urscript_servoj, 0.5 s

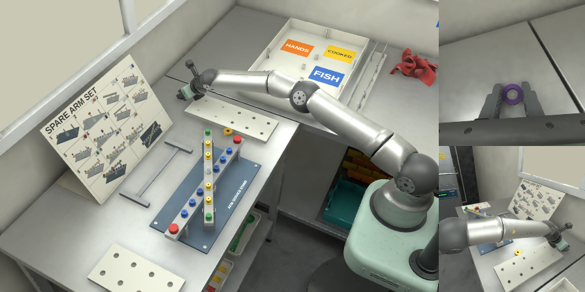R joints 19 78 29 35 -50 28 26, 907 -178 9, 68 -18 -71, -26 -97 0, 29. Torso joints 483. Camera 168 891 1089, 32 -60 -73, -88 -48 0
servoj([0.3336, 1.3631, 0.5095, 0.6095, -0.8674, 0.4948, 0.4620])
rq_move(188)
set_torso([0.483])

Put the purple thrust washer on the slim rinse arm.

servoj([0.3000, 0.9995, 0.3158, 1.1611, -1.0010, 0.3346, 0.8780])
rq_move(254)
